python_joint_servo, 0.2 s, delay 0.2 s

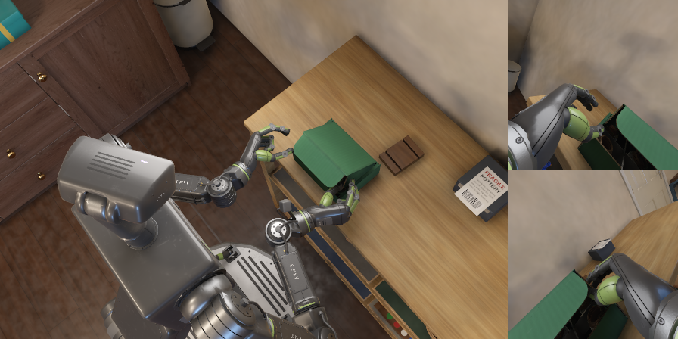R joints 21 28 -70 112 -55 -84 162, 473 -88 100, 89 40 -23, 44 -89 14, 1, tips 15 36 124, 24 54 126, 6 52 125, -10 43 57, -22 41 51. L joints -6 23 -46 121 -66 -65 149, 430 110 102, 87 -41 -26, -45 -88 -16, 36, tips 15 -22 125, 24 -73 125, 6 -73 125, -10 -41 65, -21 -39 59. Torso joints 450. Base. Camera 129 -442 1450, 13 37 -92, 78 -61 -14
right.servo_j([0.365, 0.488, -1.224, 1.959, -0.960, -1.463, 2.828])
right.gripper.move(0.001)
right.move_thumb(0.015, 0.036, 0.124)
right.move_index(0.024, 0.054, 0.126)
right.move_middle(0.006, 0.052, 0.125)
right.move_ring(-0.010, 0.043, 0.057)
right.move_little(-0.022, 0.041, 0.051)
left.servo_j([-0.098, 0.393, -0.806, 2.110, -1.159, -1.135, 2.600])
left.gripper.move(0.036)
left.move_thumb(0.015, -0.022, 0.125)
left.move_index(0.024, -0.073, 0.125)
left.move_middle(0.006, -0.073, 0.125)
left.move_ring(-0.010, -0.041, 0.065)
left.move_little(-0.021, -0.039, 0.059)
torso.move(0.450)
base.move(0.000, 0.000, 0.000)

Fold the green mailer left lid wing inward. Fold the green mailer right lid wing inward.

right.servo_j([0.367, 0.489, -1.226, 1.957, -0.956, -1.458, 2.825])
right.gripper.move(0.000)
right.move_thumb(0.014, 0.044, 0.122)
right.move_index(0.023, 0.048, 0.124)
right.move_middle(0.006, 0.050, 0.125)
right.move_ring(-0.010, 0.043, 0.056)
right.move_little(-0.021, 0.041, 0.052)
left.servo_j([0.017, 0.654, -0.730, 2.273, -0.714, -0.996, 2.355])
left.gripper.move(0.035)
left.move_middle(0.006, -0.072, 0.125)
